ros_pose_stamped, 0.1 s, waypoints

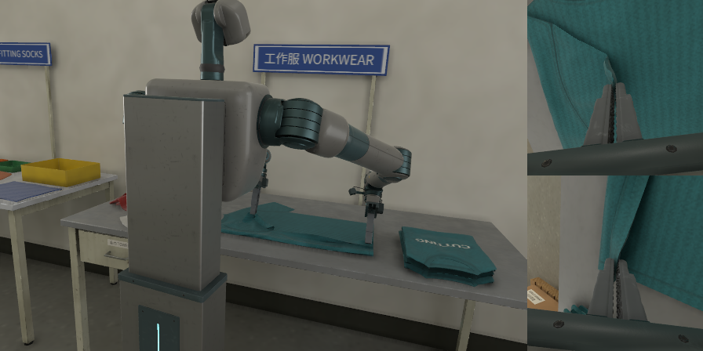R 568 -409 843, -60 -5 -80, 80 7 -60, 5. L 643 106 855, -34 -3 -94, 94 7 -34, 5. Base. Camera -801 -488 1375, 91 35 -22, 37 -93 5
right_pose: {position: {x: 0.5683, y: -0.4088, z: 0.8434}, orientation: {x: -0.643, y: -0.698, z: 0.232, w: 0.214}}
right_gripper: {position: 0.0051}
left_pose: {position: {x: 0.6432, y: 0.1065, z: 0.8552}, orientation: {x: -0.670, y: -0.723, z: 0.126, w: 0.116}}
left_gripper: {position: 0.0045}
base: {forward: 0.0000, left: 0.0000, turn_left: 0.000}

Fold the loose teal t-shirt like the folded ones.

right_pose: {position: {x: 0.5710, y: -0.4082, z: 0.8393}, orientation: {x: -0.642, y: -0.695, z: 0.238, w: 0.218}}
right_gripper: {position: 0.0066}
left_pose: {position: {x: 0.6508, y: 0.1074, z: 0.8369}, orientation: {x: -0.670, y: -0.723, z: 0.124, w: 0.115}}
left_gripper: {position: 0.0066}
